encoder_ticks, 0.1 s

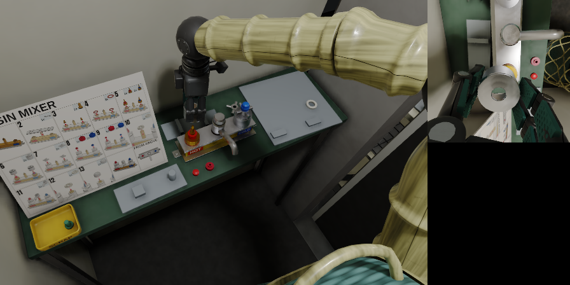R joints 160 1 27 102 -12 -60 128, 660 -1 176, 1 0 -100, -99 13 -1, 54. Torso joints 465. Base. Camera 147 155 832, 50 -22 -84, -29 -95 8
3868,2063,2353,3211,1912,1361,3508,54,465,0,0,2048

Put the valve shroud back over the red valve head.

3867,2084,2386,3239,1882,1366,3432,48,465,0,0,2048
